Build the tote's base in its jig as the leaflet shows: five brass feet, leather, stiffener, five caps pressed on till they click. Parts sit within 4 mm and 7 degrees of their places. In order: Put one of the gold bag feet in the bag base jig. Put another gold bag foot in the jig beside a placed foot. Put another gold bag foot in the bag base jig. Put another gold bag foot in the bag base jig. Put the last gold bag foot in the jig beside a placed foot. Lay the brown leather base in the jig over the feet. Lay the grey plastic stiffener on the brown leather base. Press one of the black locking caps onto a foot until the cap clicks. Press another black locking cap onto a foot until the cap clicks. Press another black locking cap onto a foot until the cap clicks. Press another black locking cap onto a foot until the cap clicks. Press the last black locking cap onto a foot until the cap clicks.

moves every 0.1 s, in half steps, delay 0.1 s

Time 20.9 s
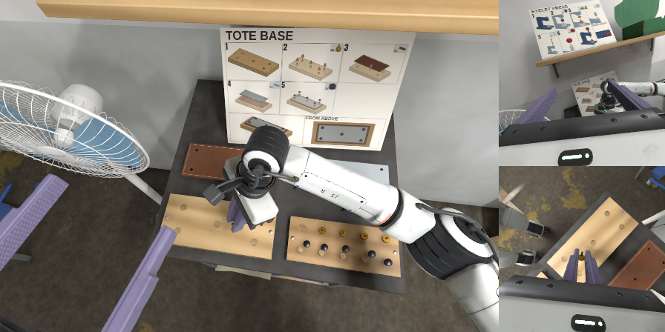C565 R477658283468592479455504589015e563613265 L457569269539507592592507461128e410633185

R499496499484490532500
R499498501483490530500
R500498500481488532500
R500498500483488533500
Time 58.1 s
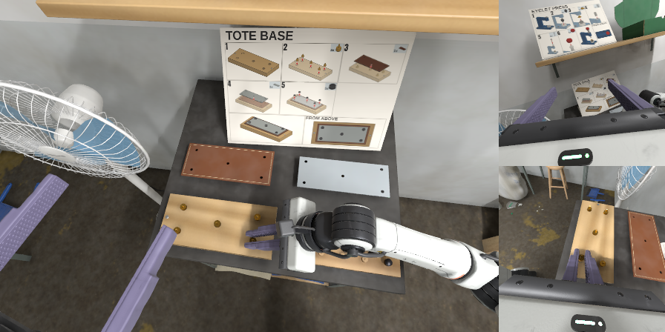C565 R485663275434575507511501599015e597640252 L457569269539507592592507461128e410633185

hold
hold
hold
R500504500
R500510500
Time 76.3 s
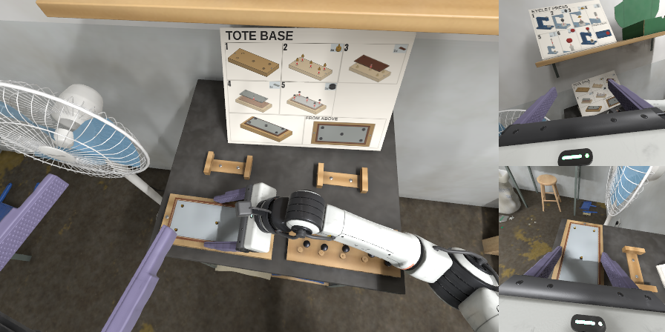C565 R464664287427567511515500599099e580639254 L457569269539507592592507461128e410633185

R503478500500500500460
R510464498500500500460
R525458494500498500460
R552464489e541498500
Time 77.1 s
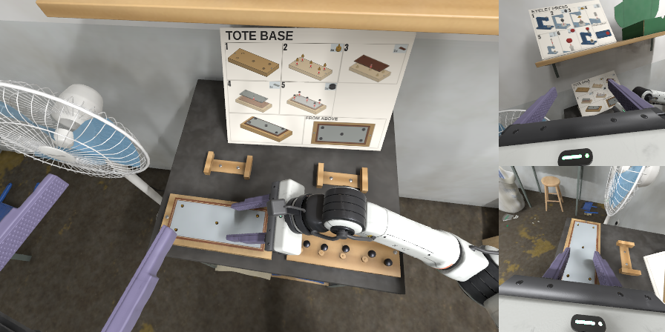C565 R480654283427568510513499599059e594638254 L457569269539507592592507461128e410633185

R604502474499496501500
R604506474497494500500
R600514476499494499500
R581526481500494500500
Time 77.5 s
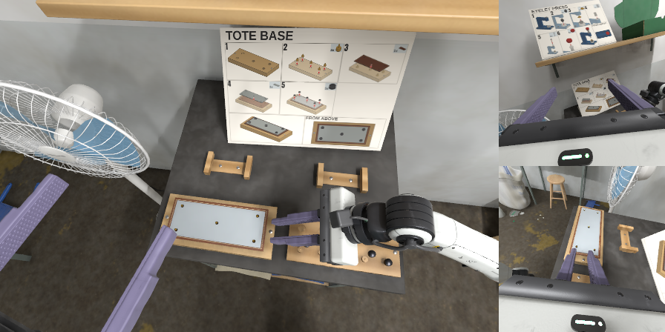C565 R500654278426567508510500599029e617636246 L457569269539507592592507461128e410633185

R560540485
R534550490499496499500
R513554495
R503544500
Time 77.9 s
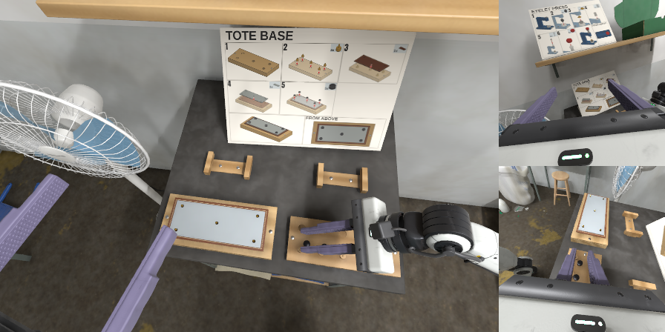C565 R516662274426567505507500600029e631633237 L457569269539507592592507461128e410633185

R500528500500500500500
R500512500
hold
hold
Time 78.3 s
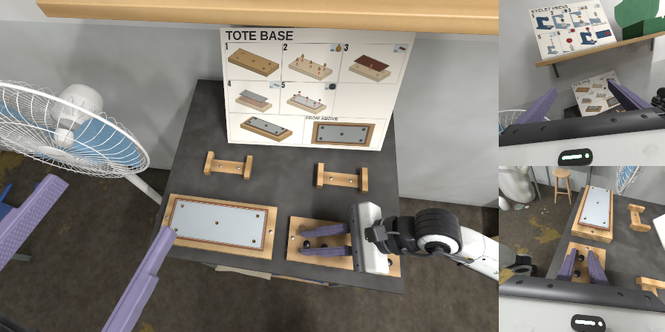C565 R517668274426567504506500600029e631635235 L457569269539507592592507461128e410633185

hold
hold
R500500500500500500472
hold
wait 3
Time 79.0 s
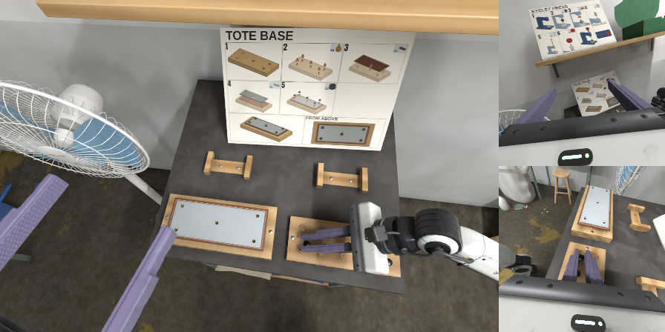C565 R517668274426568505506500600015e631635235 L457569269539507592592507461128e410633185

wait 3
R500490500
R499476501
R490456505
R476440508
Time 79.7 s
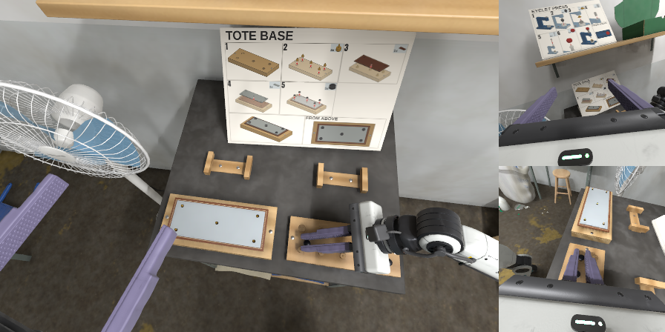C565 R517666274426568505506500600015e631634236 L457569269539507592592507461128e410633185

R451442514500502500500
R429454523
R412472530500502500500
R406486530
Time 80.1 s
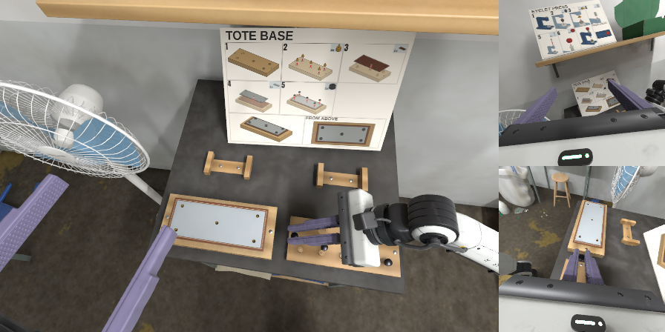C565 R509655276426568505507500600015e620635245 L457569269539507592592507461128e410633185

R403494530501504501500
R402496531
R402498531
R403500533501504501500
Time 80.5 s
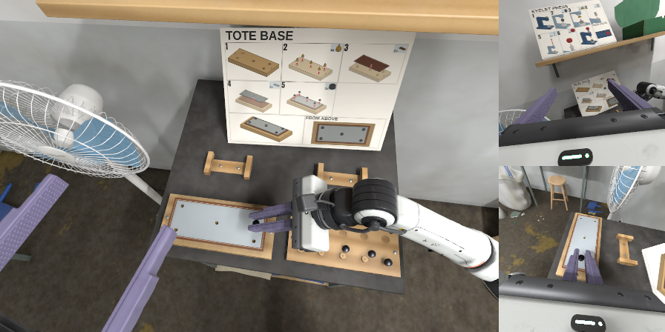C565 R488652283427568506508501600015e599636254 L457569269539507592592507461128e410633185

R403502533
R403504533
R402506531500504500500
R405510531
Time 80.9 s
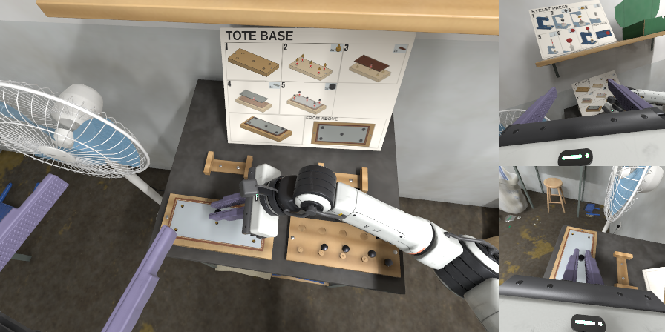C565 R464652291427568507509501600015e578632259 L457569269538507592592507461128e410633185

R413522528
R427534525
R452534518501504501500
R475526512
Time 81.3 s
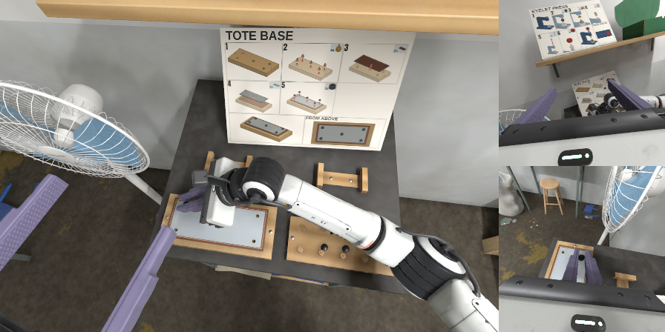C565 R446656296427568507510501599015e559627258 L457569269538507592592507461128e410633185

R492516506
hold
hold
hold
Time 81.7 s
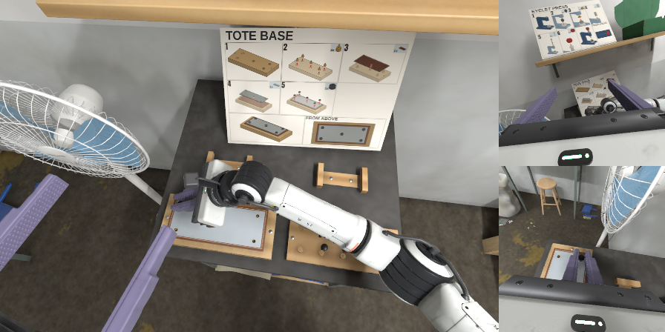C565 R441660297427568509512501599015e556627256 L457569269539507592592507461128e410633185

hold
R501506501
R501512501
R500516500
R500514500
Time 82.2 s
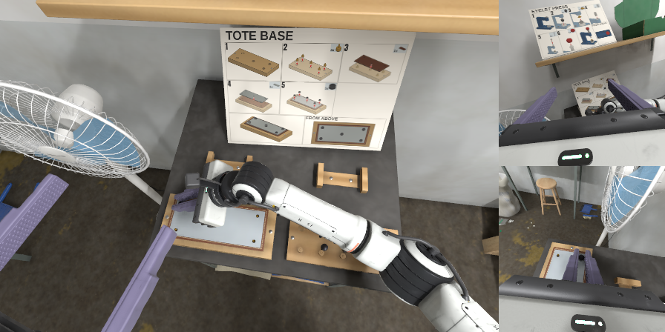C565 R441662298427568509512501599015e556627256 L457569269539507592592507461128e410633185

R500510500
R501508501
hold
hold
